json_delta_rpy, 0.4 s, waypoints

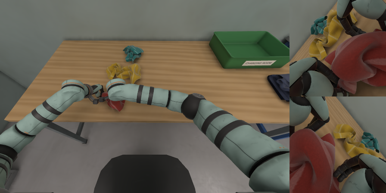R 491 131 21, 0 0 -100, 99 15 0, 36, tips 13 15 104, 18 64 105, 4 64 105. L 491 245 13, 0 0 -100, -97 24 0, 0, tips 14 -31 105, 19 -42 105, 5 -42 105. Base. Head 0 48. Camera 146 2 535, 55 0 -84, 0 -100 0

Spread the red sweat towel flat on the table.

{"right": {"position": {"x": 0.8, "y": -0.1, "z": -8.0}, "grip": 0.44, "thumb": {"thumb_x": 0.2, "thumb_y": -0.1, "thumb_z": 0.0}, "middle": {"middle_x": 0.0, "middle_y": -0.1, "middle_z": 0.0}}, "left": {"position": {"x": -0.6, "y": 0.2, "z": -2.7}, "rotation": {"roll": 0.4, "pitch": 0.1, "yaw": -0.3}, "thumb": {"thumb_x": 2.4, "thumb_y": -31.1, "thumb_z": -15.6}, "index": {"index_x": -3.6, "index_y": 19.1, "index_z": -10.1}, "middle": {"middle_x": -0.7, "middle_y": 9.7, "middle_z": -5.6}}, "base": {"forward": 0.1, "left": 0.8, "turn_left": 0.0}, "head": {"pan": -0.1, "tilt": 0.0}}
